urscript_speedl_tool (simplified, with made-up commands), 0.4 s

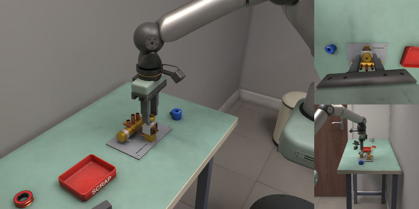R -18 468 716, 0 100 0, -47 0 -88, 36. Camera 560, 0 52 86, 100 0 0

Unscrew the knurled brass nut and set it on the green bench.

speedl(in_tool([0.000, 0.001, -0.001, -0.01, 0.00, 2.09]), a=5)
rq_move(172)
